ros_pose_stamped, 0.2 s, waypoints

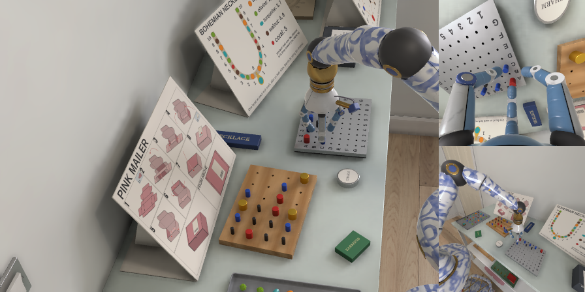R 388 -323 894, 0 -1 -100, 94 35 0, 39, tips 0 -27 146, 24 14 146, -23 14 147. Camera 642 924 2017, 1 -74 -67, -99 7 -10
pose: {position: {x: 0.3884, y: -0.3229, z: 0.8938}, orientation: {x: 0.571, y: 0.821, z: -0.004, w: 0.003}}
gripper: {position: 0.0386}
thumb: {thumb_x: 0.0000, thumb_y: -0.0274, thumb_z: 0.1463}
index: {index_x: 0.0236, index_y: 0.0137, index_z: 0.1462}
middle: {middle_x: -0.0234, middle_y: 0.0140, middle_z: 0.1466}

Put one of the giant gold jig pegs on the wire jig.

pose: {position: {x: 0.4071, y: -0.2883, z: 0.9019}, orientation: {x: 0.516, y: 0.857, z: -0.004, w: 0.003}}
gripper: {position: 0.0393}
index: {index_x: 0.0244, index_y: 0.0140, index_z: 0.1462}
middle: {middle_x: -0.0238, middle_y: 0.0144, middle_z: 0.1466}
